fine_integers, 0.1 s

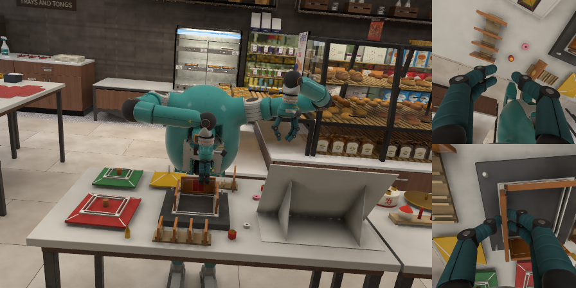R 493 -6 97, 5 3 -100, 100 -7 4, 3, tips 0 -10 145, 12 10 147, -12 10 146. L 401 311 263, 0 0 -100, 26 -97 0, 24, tips 0 21 145, 12 -20 147, -12 -20 147. Base. Camera 1758 -86 678, -94 8 -32, 6 99 8
49349,-606,9679,22951,21307,842,288,0,-970,14520,1152,1008,14657,-1151,1048,14646,40149,31070,26314,31100,4114,7,2416,0,2144,14516,1152,-1982,14673,-1151,-1982,14673,0,0,0

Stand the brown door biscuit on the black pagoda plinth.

49352,-608,9345,22937,21310,857,0,0,309,13916,1151,-40,14216,-1151,80,14275,40161,31084,26319,31100,4114,10,2473,0,2149,14510,1151,-2018,14683,-1152,-2018,14683,-1,2,0
